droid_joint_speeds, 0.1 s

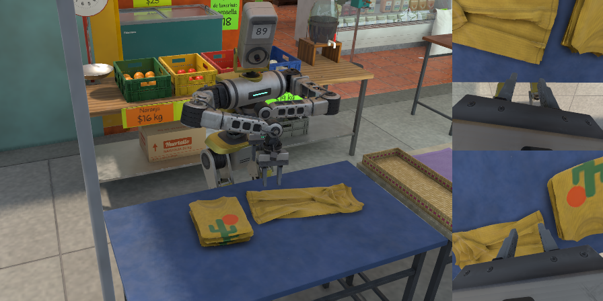R joints 106 43 -110 110 88 -78 -91, 446 -177 181, 16 -7 -98, -38 -92 0, 43. L joints 90 -5 -90 104 -90 90 86, 272 -103 181, 0 0 -100, -39 -92 0, 43. Torso joints 412. Base. Camera 1537 -1096 1091, -73 48 -48, 54 84 2

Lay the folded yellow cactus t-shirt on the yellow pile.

[-0.01, -0.01, -0.01, -0.01, -0.01, 0.01, 0.00, 0.61, -0.01, 0.00, -0.02, 0.00, -0.01, -0.01, 0.00, 0.61, -0.087, 0.000, 0.000, 0.00]
